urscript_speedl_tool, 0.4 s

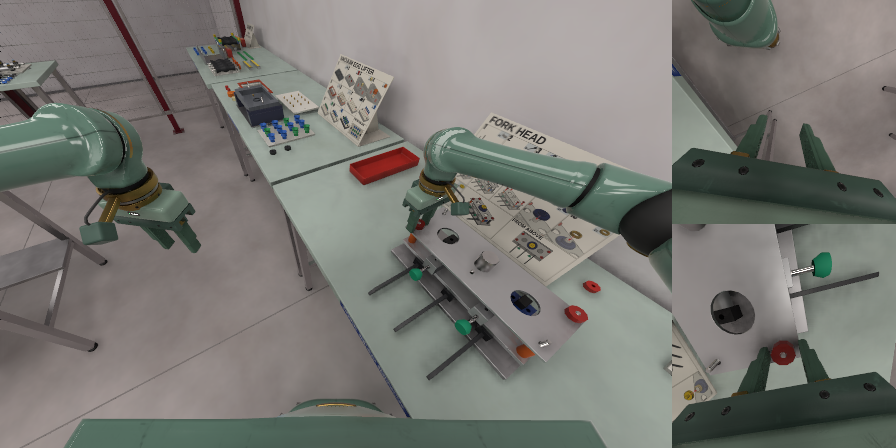R 212 434 381, 1 100 0, -87 0 -49, 40. L -300 349 255, -1 100 -1, -99 0 15, 46. Base. Head 0 49. Camera 553, 0 75 66, 100 0 0

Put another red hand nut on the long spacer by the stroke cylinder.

speedl(in_tool([0.012, -0.014, -0.158, 0.00, 0.00, -0.02]), a=5) # right
rq_move(163) # right
speedl(in_tool([0.000, 0.000, 0.000, 0.00, 0.00, 0.00]), a=5) # left
rq_move(147) # left
set_base([0.000, 0.000, 0.000])
set_head([0.00, 0.00])
